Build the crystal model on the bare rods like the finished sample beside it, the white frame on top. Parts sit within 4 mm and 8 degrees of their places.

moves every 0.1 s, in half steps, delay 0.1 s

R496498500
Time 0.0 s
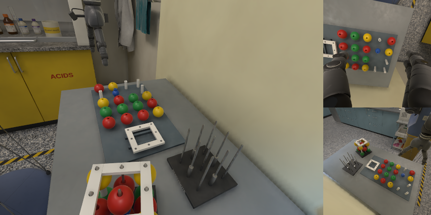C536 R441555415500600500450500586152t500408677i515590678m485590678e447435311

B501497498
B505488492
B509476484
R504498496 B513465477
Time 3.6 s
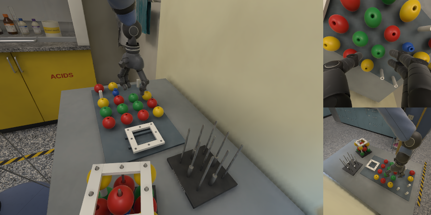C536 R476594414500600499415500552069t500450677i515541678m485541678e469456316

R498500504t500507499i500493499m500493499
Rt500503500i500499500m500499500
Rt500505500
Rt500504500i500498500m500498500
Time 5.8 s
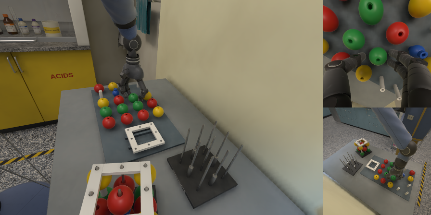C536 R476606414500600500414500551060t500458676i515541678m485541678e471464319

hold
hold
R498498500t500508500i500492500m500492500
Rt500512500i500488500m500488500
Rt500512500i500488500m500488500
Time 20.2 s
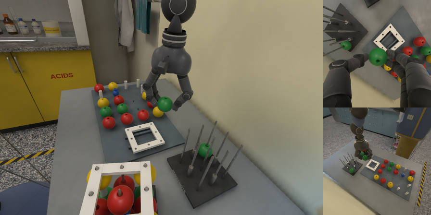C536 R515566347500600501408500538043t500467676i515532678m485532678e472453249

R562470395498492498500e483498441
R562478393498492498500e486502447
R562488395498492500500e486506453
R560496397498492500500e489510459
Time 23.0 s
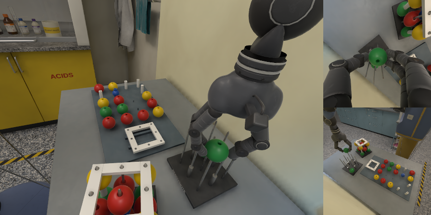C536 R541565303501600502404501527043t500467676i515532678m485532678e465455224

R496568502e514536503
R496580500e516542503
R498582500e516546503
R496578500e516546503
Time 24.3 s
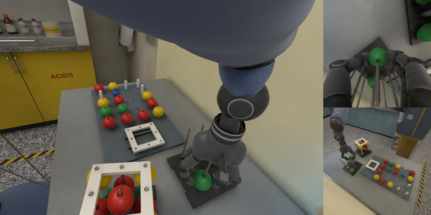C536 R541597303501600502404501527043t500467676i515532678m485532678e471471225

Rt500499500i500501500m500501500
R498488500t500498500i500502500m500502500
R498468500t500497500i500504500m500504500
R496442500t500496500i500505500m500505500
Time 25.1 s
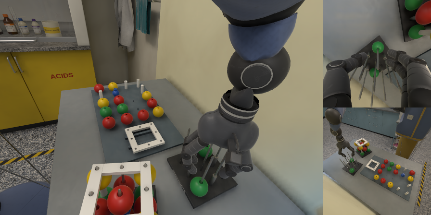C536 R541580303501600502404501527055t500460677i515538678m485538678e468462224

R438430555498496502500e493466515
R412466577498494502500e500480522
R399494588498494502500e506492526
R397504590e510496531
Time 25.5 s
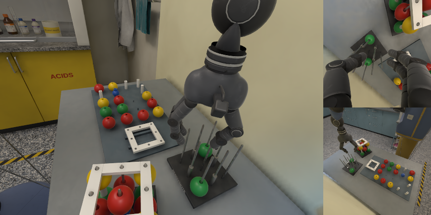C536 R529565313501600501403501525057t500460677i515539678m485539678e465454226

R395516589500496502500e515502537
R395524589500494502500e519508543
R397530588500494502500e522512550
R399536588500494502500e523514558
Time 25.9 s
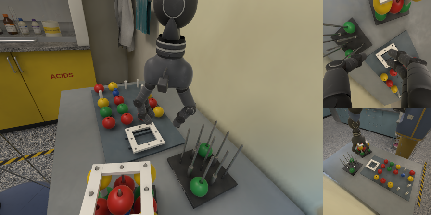C536 R511567329501600501403501523057t500460677i515539678m485539678e468453233

R400540586500494502500e525520562
R401540588e525520568
R400540586500496502500e524520574
R398542586500494502500e523522582
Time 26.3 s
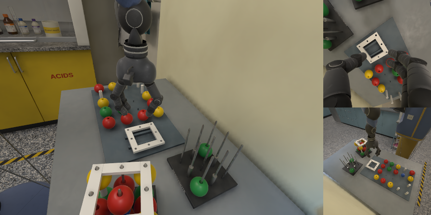C536 R488576349501600500402501519057t500460677i515539678m485539678e472455248

R400542584500494500500e521522587
R402540584502496500500e517524591
R404538582502496502500e513526593
R410536575500494502500e511528591
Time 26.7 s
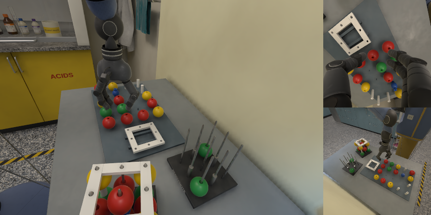C536 R467586367501600500401501515057t500460677i515539678m485539678e476458268

R428528560e506522576
R451520540
R474508522
R487502509
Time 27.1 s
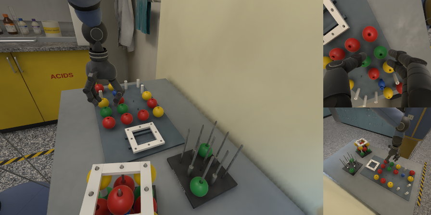C536 R452592380500600499401500513057t500460677i515539678m485539678e478462285

R494500504
R496498502
hold
R496498500500498500500
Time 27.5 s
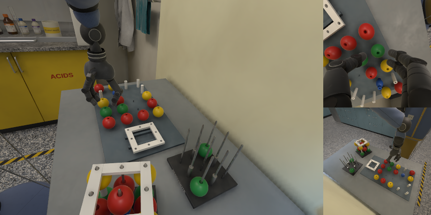C536 R451593381500600500401500512057t500460677i515539678m485539678e478462287

hold
R498498502
hold
hold
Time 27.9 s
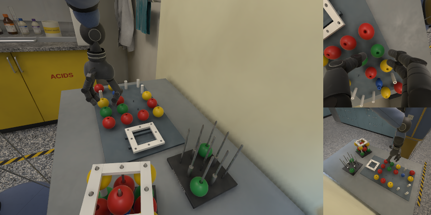C536 R450593381500600500401500512057t500460677i515539678m485539678e478462286

hold
hold
R498498500
hold
hold
R498498500
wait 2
R496516500
R496534500500502500500
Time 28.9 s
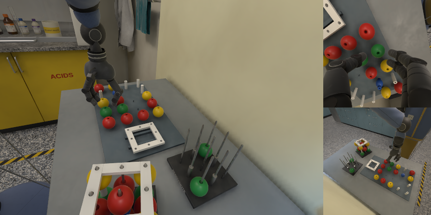C536 R451593381500600500401500512057t500460677i515539678m485539678e478463286

R496546502
R498546502
R496540500
R496528500e504518504
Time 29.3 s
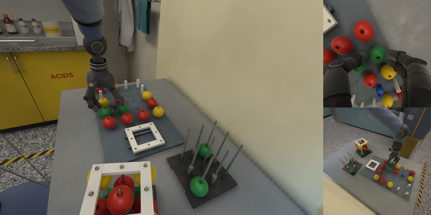C536 R450603381500600500401500513057t500460677i515539678m485539678e480469288

R496514500
hold
hold
hold
Rt500508500i500492500m500491500
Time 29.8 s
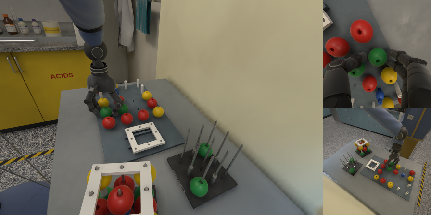C536 R450606381500600500401500512057t500460677i515539678m485539678e480471289

Rt500512500i500488500m500488500
Rt500512500i500488500m500488500
Rt500500499i500501499m500500499
Rt500503498i500500498m500499498
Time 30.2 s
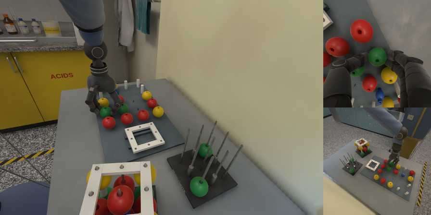C536 R450606381500600500401500512042t500467677i515531679m485531679e480471289

Rt500507497i500497498m500496498
R498488502t500508498i500495499m500495499
R498470502t500509498i500493499m500492499
R502444498500498498500
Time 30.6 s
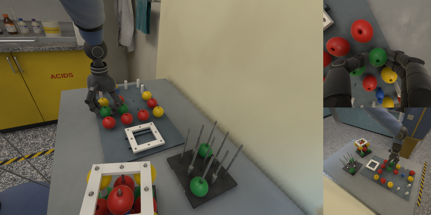C536 R450605381500600500401500512042t500467676i515532677m485532678e480471289

R511420489500494500500i500493499
R534412475500486500500e486444447
R563420457500478500500t500509498e486446425
R584434441500470500500e485456413
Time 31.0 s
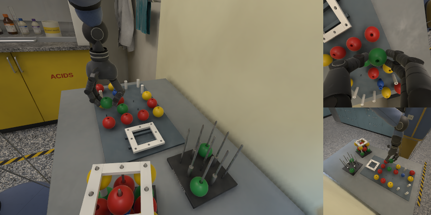C536 R456589377500600500400500505042t500467676i515531678m485532678e478461282

R595444434500464500500
R597450432498462500500
R597452434498464500500
R595452434498464498500e481474433
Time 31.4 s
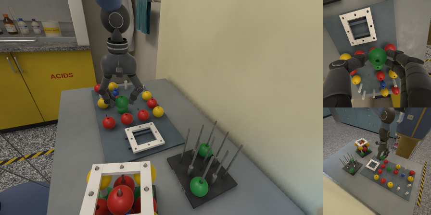C536 R476578363499600501402500479042t500467676i515531678m485532678e474453263

R595452434500464498500e479472439
R595450434500464498500e480476447
R595452432498462498500e482480453
R597454432498462498500e483482463
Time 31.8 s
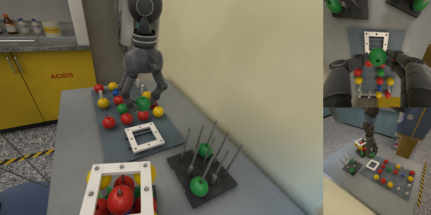C536 R497568349499600501411500454042t500467676i515531678m485532678e470448250

R599458432500462498500e486484469
R597466432500464498500e488490477
R595476432498464498500e493494487
R582486441498468498500e498500494
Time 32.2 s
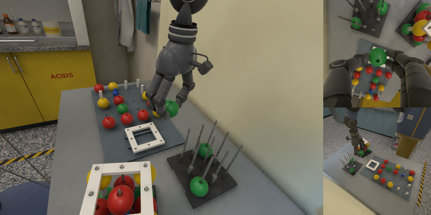C536 R518561334499600501427500432042t500467676i515531678m485532678e466444242

R559494459500476498500e502502500
R534500477500486498500
R515498489498494498500
R504498498498498498500
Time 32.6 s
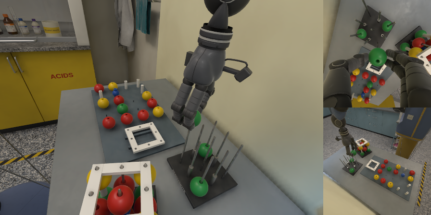C536 R530561326499600501438500422042t500467676i515531678m485532678e466443241

hold
R496498500500500498500
R496496500
hold
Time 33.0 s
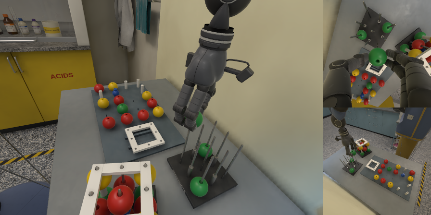C536 R530561325500600500438500421042t500467676i515531678m485532678e466443241

hold
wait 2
R498508502
R498518502
R498526500
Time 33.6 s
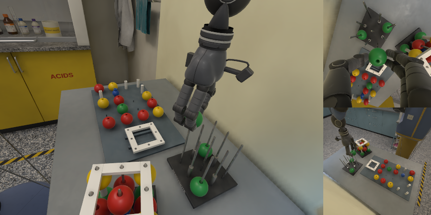C536 R531561326500600500438500421042t500467676i515531678m485532678e466444241

R496530500500498498500
R496546500
R496564502e528564494
R498578502e530574494
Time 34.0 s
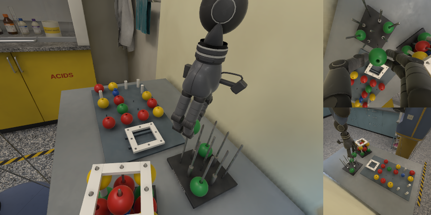C536 R530569326500600500439500421042t500468676i515532678m485532678e468448241

R498584500
R496582500
R496574500e522562500
R498558500e520566494
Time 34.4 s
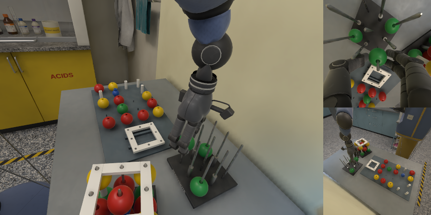C536 R530587326500600500439500421042t500468676i515532678m485532678e473460240

R498540500e514552495
R496520500
hold
hold
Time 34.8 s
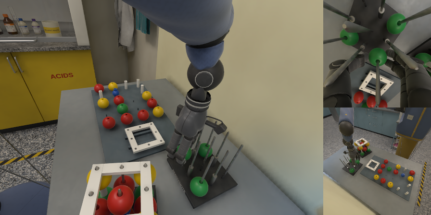C536 R530597326500600500439500421042t500468676i515532678m485532678e475470239

hold
hold
Rt500506499i500495499m500494499
R498494502t500502500i500498500m500498500
R498492502t500499500i500501500m500501500
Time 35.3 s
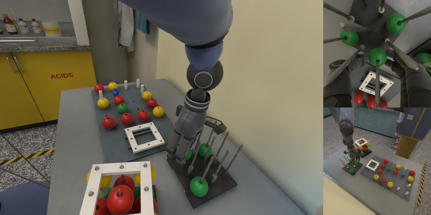C536 R530597326501600500439501421042t500467676i515532678m485532678e475470239

R498488500t500498500i500502500m500502500
R498472500t500497500i500504500m500503500
R494450504t500496500i500504500m500504500
R477432520t500495500i500505500m500505500
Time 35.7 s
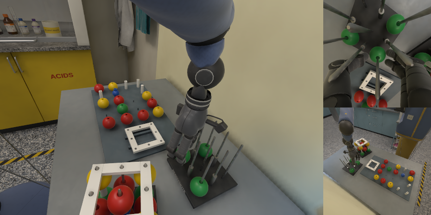C536 R530594326501600500439501421046t500465677i515534678m485534678e475468239

R459428539
R437454563e501476532
R420488582498502502500e510492547
R411510591t500499500e514504555
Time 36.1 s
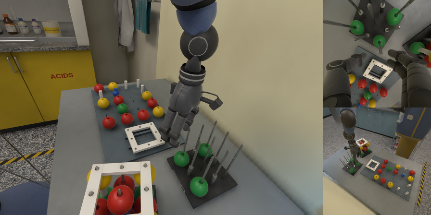C536 R523582333501600501439501421055t500461677i515538678m485538678e473462241

R409516591e516512557
R409516587e515512557
R411516587e513508563
R411516589
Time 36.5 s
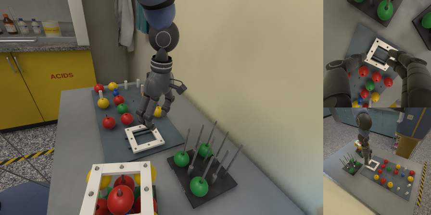C536 R505585352500600500438500421056t500460677i515539678m485539678e476462253

R409514591
R409516591502502500500
R413516587e508518578
R414514583e504514582
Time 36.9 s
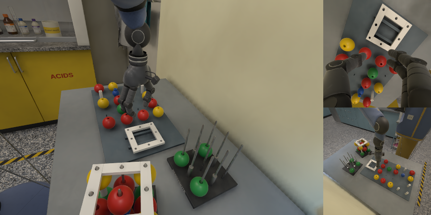C536 R488589368500600500438500421056t500460677i515539678m485539678e479464269

R420514579500500502500e502514580
R439510563e501514562
R459506541e499512542
R476502522
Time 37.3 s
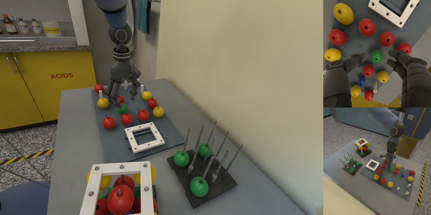C536 R470592387500600500437500422056t500460677i515539678m485539678e479466286

R487500509
R494498504
hold
R496498502
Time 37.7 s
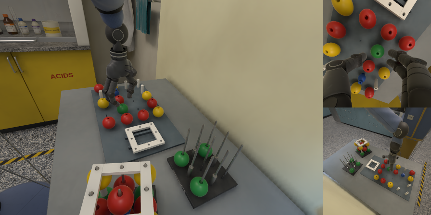C536 R467593390500600500437500422056t500460677i515539678m485539678e479467289

R496498502
hold
hold
hold
R496514502
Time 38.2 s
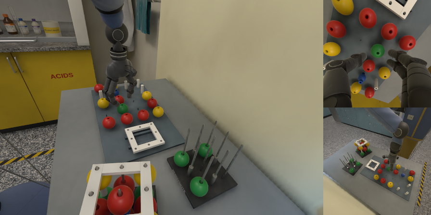C536 R467593390500600500437500422056t500460677i515539678m485539678e479467290

R496532502
R496546502
R498548502
R498540500
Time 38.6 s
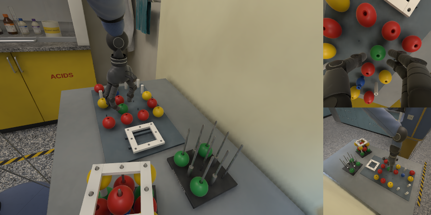C536 R467600390500600500437500422056t500460676i515539678m485539678e480471291

R498528498
R498512500
hold
hold
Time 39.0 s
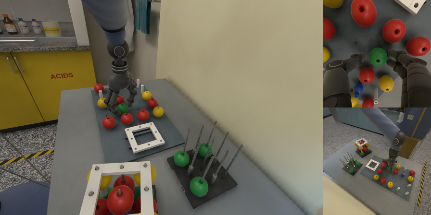C536 R467606390500600500437500422056t500460677i515539678m485539678e481475292

R496498500
Rt500504500i500496500m500495500
Rt500512500i500488500m500487500
Rt500512500i500488500
Rt500501500i500499500m500499500
Rt500502499i500499499m500499499
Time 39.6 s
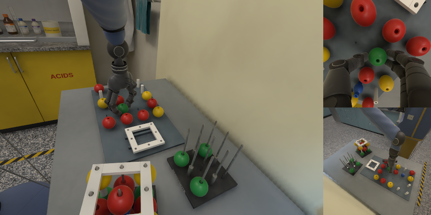C536 R467606390500600500437500422043t500466677i515532679m485531679e481476292

Rt500507497i500496498m500496498
R498494502t500509497i500494498m500494498
R498476502e496484500
R500454500t500510498i500491498m500492498
R511426489
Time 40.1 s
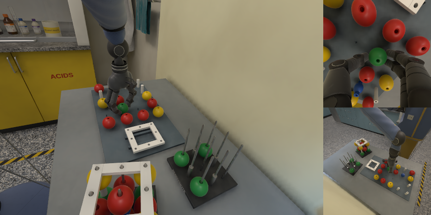C536 R467605390500600500437500422042t500467676i515533678m485531678e480474292

R528406476500498500500
R557410453500492500500
R581428435500490500500e490456425
R598442422498488500500e490464421
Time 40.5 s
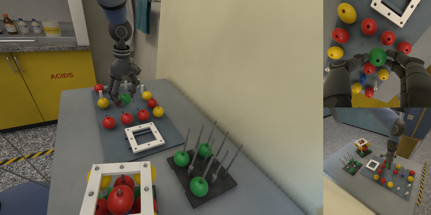C536 R474588385500600501439501420042t500467676i515532678m485531678e478464282

R600448422498488500500e490472425
R600450422500488500500e488478429
R600448422500488498500e487478437
R598450420498488498500e488482445
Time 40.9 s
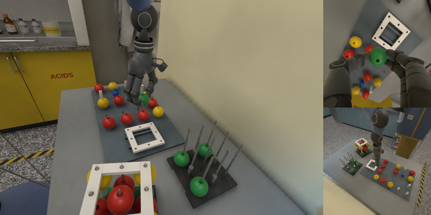C536 R495577368499600501447500415042t500467676i515532678m485531678e476457266

R600448420498488498500e486480453
R598452420500488500500e487482461
R602452420500488498500
R602460420498488498500
